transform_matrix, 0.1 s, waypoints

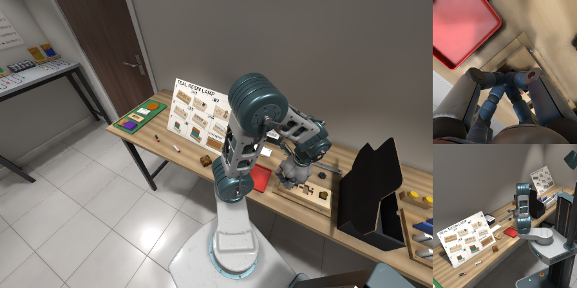R 107 -347 61, 3 -4 -100, -88 -48 -1, 3, tips 0 -10 157, 11 0 157, 0 11 157, -11 0 157. Base. Camera 3 115 698, 53 -41 -74, -61 -79 0
matrix: 0.483 -0.875 0.035 0.107 -0.874 -0.484 -0.043 -0.347 0.055 -0.009 -0.998 0.061; gripper: 0.003; thumb: 0.000 -0.010 0.157; index: 0.011 0.000 0.157; middle: 0.000 0.011 0.157; ring: -0.011 0.000 0.157
base: 0.000 0.000 0.000

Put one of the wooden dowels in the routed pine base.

matrix: 0.483 -0.875 0.036 0.107 -0.874 -0.484 -0.051 -0.346 0.062 -0.007 -0.998 0.062; gripper: 0.015; thumb: 0.000 -0.018 0.157; index: 0.019 0.000 0.157; middle: 0.000 0.019 0.157; ring: -0.019 0.000 0.157
